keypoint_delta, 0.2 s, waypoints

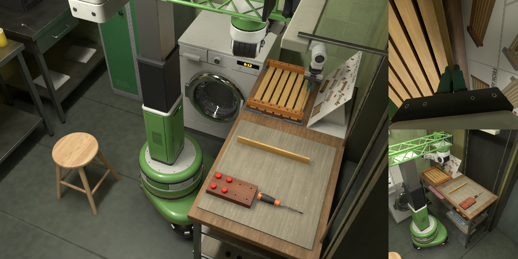R 616 1368 1561, 0 100 0, 91 0 -41, 9. Base. Camera 2311, -1 73 68, 100 1 0

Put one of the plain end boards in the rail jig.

R500505501508501495492501502 B500500500
